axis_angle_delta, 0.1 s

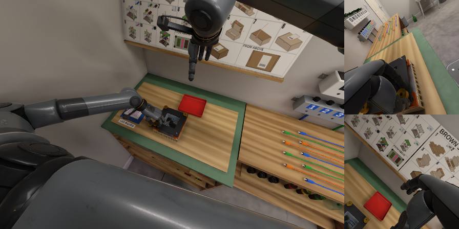R 503 50 454, 0 0 -100, 100 0 0, 96, tips 17 -13 122, 29 106 123, 6 107 125, -18 107 121. L 429 206 103, -1 1 -100, -14 99 1, 19, tips 16 -28 123, 25 -62 124, 6 -64 124, -13 -41 59. Base. Head 16 56. Camera 119 21 714, 54 15 -83, 28 -96 0

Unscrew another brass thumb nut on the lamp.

right position: 0.0 -0.1 0.0
left position: 0.1 -0.2 0.0; rotation: -0.01 -0.03 1.00 21.1; gripper: 0.3; thumb: 0.3 -1.7 -0.5; index: -0.1 0.4 -0.1; middle: 0.0 0.7 -0.3; ring: 0.0 0.0 -0.1
